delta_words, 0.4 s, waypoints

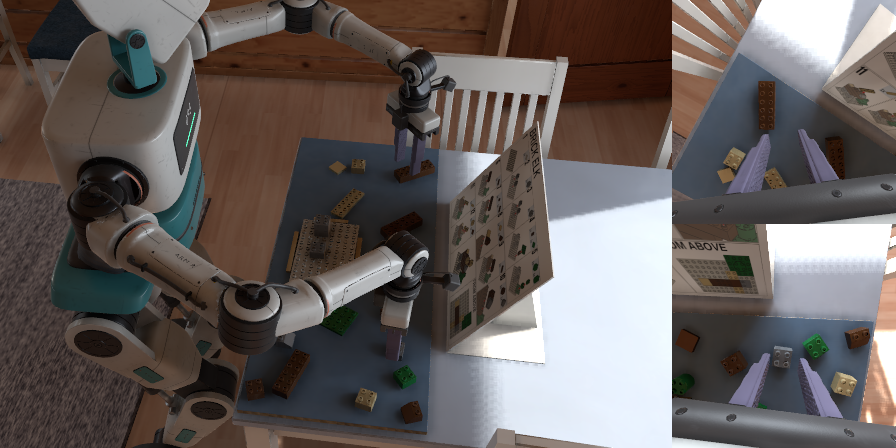R 122 1169 786, 0 100 0, -22 0 -97, 46. L 174 1128 1251, 0 100 0, 56 0 -83, 45. Base. Camera 1224, 1 73 68, 100 -1 0

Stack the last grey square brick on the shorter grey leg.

R right 0 L right 4 down 11 away 3 cw 1 B500500500
